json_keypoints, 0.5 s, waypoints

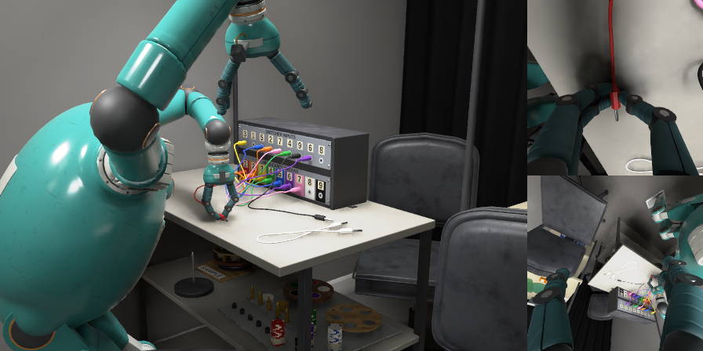R 280 -402 392, 25 25 -94, -83 55 -7, 126, tips 0 -75 146, 12 74 147, -12 74 147. L 340 167 17, 1 -3 -100, 100 2 1, 7, tips 0 12 144, 12 -12 146, -12 -11 146. Base. Camera -26 -1320 490, 31 92 -23, 95 -32 0
{"right": {"points": [250.6, -431.8, 504.8, 340.6, -442.8, 397.5, 219.4, -361.8, 387.0], "thumb": [0.0, -74.9, 145.6], "index": [11.5, 73.7, 146.7], "middle": [-11.5, 73.7, 146.7]}, "left": {"points": [339.4, 171.2, 136.6, 353.7, 167.7, 16.8, 327.0, 167.1, 16.6], "thumb": [0.0, 12.3, 144.5], "index": [11.5, -11.8, 146.0], "middle": [-11.5, -11.2, 146.2]}, "base": [0.0, 0.0, 0.000]}

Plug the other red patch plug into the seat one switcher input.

{"right": {"points": [250.2, -431.1, 504.9, 340.2, -443.4, 397.7, 219.9, -361.2, 386.9], "index": [11.5, 73.6, 146.8], "middle": [-11.5, 73.6, 146.8]}, "left": {"points": [341.9, 172.6, 140.6, 352.9, 168.8, 20.7, 332.9, 168.5, 20.6], "thumb": [0.0, -16.8, 127.2], "index": [11.5, 10.7, 134.4], "middle": [-11.5, 13.7, 134.2]}, "base": [-0.4, 0.0, 0.000]}
